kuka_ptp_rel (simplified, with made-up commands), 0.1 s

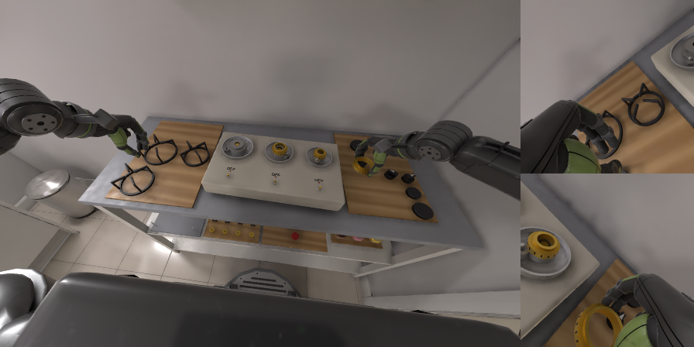R joints 81 71 -87 112 63 -54 40, 495 -298 106, 0 1 -100, 99 17 1, 63, tips 15 6 125, 24 84 125, 6 84 125, -9 40 58, -21 40 52. L joints 76 93 -66 126 75 -67 37, 401 380 196, 0 0 -100, -100 -1 0, 13, tips 15 -33 124, 24 -61 125, 6 -61 125, -10 -40 66, -21 -39 59. Torso joints 436. Base. Camera 94 7 546, 59 6 -80, 10 -99 0

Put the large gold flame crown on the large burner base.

R: PTP_REL {A1 3.71, A2 -3.52, A3 -1.19, A4 0.66, A5 0.45, A6 -3.15, A7 3.62}
R: GRIP(48.6)
R: SET_ring({ring_x -0.4, ring_y 0.8, ring_z -0.9})
L: PTP_REL {A1 0.23, A2 -0.05, A3 0.25, A4 -0.04, A5 0.29, A6 -0.38, A7 -0.11}
SET_torso({t1 -2.1})
